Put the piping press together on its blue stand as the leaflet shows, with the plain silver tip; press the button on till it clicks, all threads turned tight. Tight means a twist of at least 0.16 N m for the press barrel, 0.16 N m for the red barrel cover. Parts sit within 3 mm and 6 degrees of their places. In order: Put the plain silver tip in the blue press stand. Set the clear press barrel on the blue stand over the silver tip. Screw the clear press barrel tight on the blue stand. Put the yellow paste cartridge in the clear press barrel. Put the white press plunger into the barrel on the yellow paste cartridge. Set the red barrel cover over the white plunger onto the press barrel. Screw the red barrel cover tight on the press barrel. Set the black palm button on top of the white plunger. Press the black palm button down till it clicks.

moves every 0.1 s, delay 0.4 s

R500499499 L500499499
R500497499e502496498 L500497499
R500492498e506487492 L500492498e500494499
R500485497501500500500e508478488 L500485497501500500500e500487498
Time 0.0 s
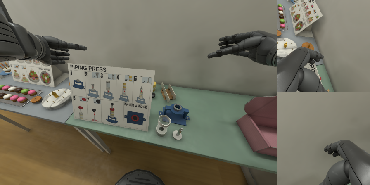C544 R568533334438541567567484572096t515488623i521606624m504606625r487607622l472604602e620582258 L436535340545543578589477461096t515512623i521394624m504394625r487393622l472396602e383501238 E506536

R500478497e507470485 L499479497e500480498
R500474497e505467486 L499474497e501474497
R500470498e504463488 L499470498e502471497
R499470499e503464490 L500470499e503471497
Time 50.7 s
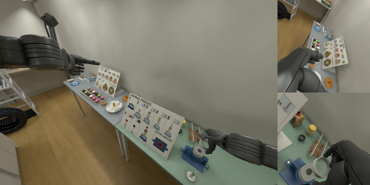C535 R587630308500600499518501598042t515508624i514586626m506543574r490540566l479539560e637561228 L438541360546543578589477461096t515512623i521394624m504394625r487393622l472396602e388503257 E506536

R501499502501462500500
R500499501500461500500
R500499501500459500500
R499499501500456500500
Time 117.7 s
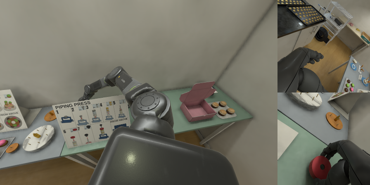C544 R387661368500600500401500484052t515515624i524582625m506581625r490540559l479540553e474573355 L358538187429543556552477582096t515512623i521394624m504394625r487393622l472396602e454499122 E425544

R501438500500495500500
R501439499500495500500r499501499
R500439498500495500500e509475502
R501439498500495499500
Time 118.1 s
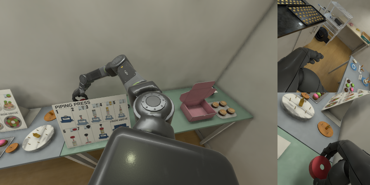C544 R386639369500600500402500481052t515515624i524582625m506581625r490542557l478541551e479560359 L358538187429543556552477582096t515512623i521394624m504394625r487393622l472396602e454499122 E425544

R503439493500494499500
R507441488500493500500
R512446479500491500500
R517454470500488500500e517482502
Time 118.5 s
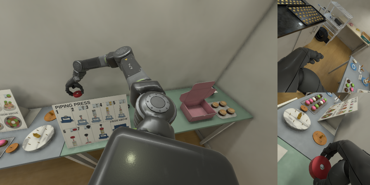C544 R386615369500600500403500474052t515515624i524582625m506581625r490542556l478542551e483551360 L358538187429543556552477582096t515512623i521394624m504394625r487393622l472396602e454499122 E425544

R522464459499486500500e520487503
R526475452499485500500
R529487448500485500500
R529495447500485500500
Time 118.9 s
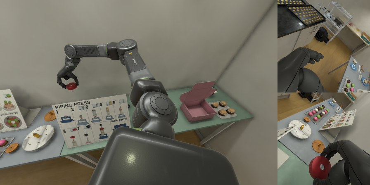C544 R390595362500600500407500463052t515515624i524582625m506581625r490542556l478542551e488544361 L358537187429543556552477582096t515512623i521394624m504394625r487393622l472396602e454499122 E425544

R530500446500485499500
R529502446499485499500
R528502448499486500500e511500501
R527503450499487500500
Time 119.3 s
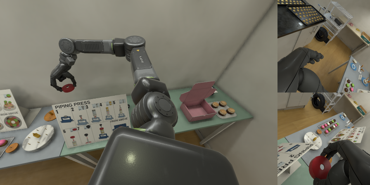C544 R400589344499600501416500446052t515515624i524582625m506581625r490542556l478542551e496543363 L358537187429543556552477582096t515512623i521394624m504394625r487393622l472396602e454499123 E425544

R523502458499489500500
R517501469499492500500
R509500482499495500500
R504500492
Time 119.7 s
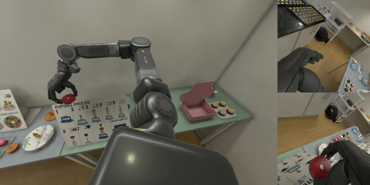C544 R411590324499600500427500431052t515515624i524582625m506581625r490542556l478542551e501543363 L358537187429543556552477582096t515512623i521394624m504394625r487393622l472396602e454499123 E425544

R501500498500499499500
hold
hold
hold
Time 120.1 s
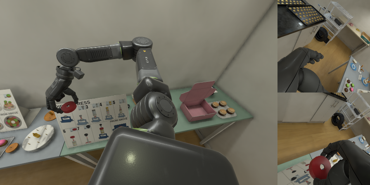C544 R416590316499600500433499425052t515515624i524582625m506581625r490542556l478542551e502544364 L358537187429543556552477582096t515512623i521394624m504394625r487393622l472396602e454499123 E425544

hold
B499499497
B495496487
B489491472
B482486457
B477482445
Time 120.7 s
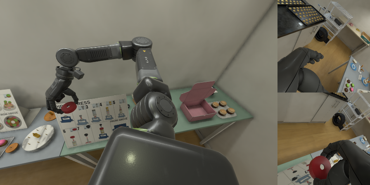C544 R416590316500600500433500425052t515515624i524582625m506581625r490542556l478542551e502544364 L358537187429543556552477582096t515512623i521394624m504394625r487393622l472396602e454499123 E425544

B474479436
B471477429
B469476425
B467476422
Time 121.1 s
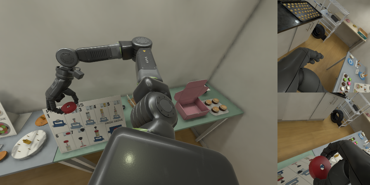C544 R417590316501600500433500425052t515515624i524582625m506581625r490542556l478542551e508544365 L359538187430543557552477582096t515512623i521394624m504394625r487393622l472396602e455499125 E425544

B469477424
B471478429
B474480437
B478483449
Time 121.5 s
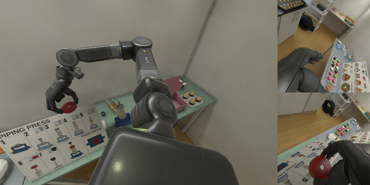C544 R416590316500600500433500425052t515515624i524582625m506581625r490542556l478542551e508544364 L358537187429543556552477582096t515512623i521394624m504394625r487393622l472396602e453499124 E425544

B484487460
B490491474
hold
hold
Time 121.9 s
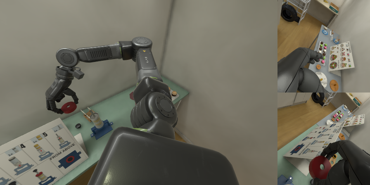C544 R416590315500600500433499425052t515515624i524582625m506581625r490542556l478542551e504544363 L358537187429543556552477582096t515512623i521394624m504394625r487393622l472396602e453499123 E425544

hold
hold
hold
hold
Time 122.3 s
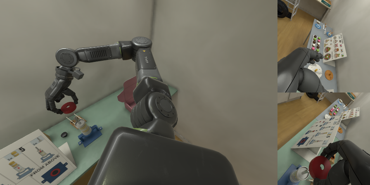C544 R415590315500600500433499425052t515515624i524582625m506581625r490542556l478542551e500544363 L358537187429543556552477582096t515512623i521394624m504394625r487393622l472396602e453499122 E425544

hold
hold
hold
hold
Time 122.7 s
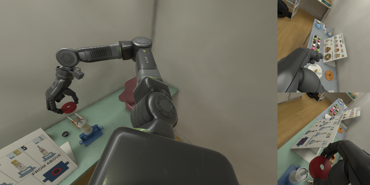C544 R416590316500600500433500425052t515515624i524582625m506581625r490542556l478542551e502544364 L358537187429543556552477582096t515512623i521394624m504394625r487393622l472396602e455499123 E425544

E508499
E531498
E564497
E598496
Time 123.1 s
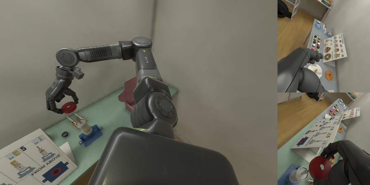C544 R416590316500600500433500425052t515515624i524582625m506581625r490542556l478542551e502544364 L358537187429543556552477582096t515512623i521394624m504394625r487393622l472396602e454499123 E425544

E622495
E630495
E622495
E596496
